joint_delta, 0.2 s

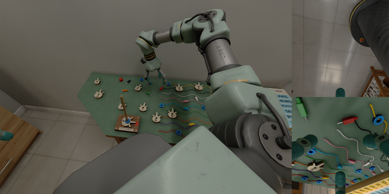R joints 104 44 -127 79 -109 103 -73, 493 -412 108, -28 -21 -94, -31 -90 30, 73, tips 0 -45 147, 39 22 146, -39 22 147. L joints 125 54 -94 126 -101 120 -58, 347 240 340, 0 0 -100, 0 -100 0, 142, tips 0 82 147, 71 -41 147, -71 -41 147. Torso joints 328. Base. Head -34 50. Camera 89 -44 598, 53 -36 -77, -56 -83 0

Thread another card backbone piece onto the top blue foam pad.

R503595506504484453347499t500500500i500500500m500500500 L501499500499500501499500 B500500500
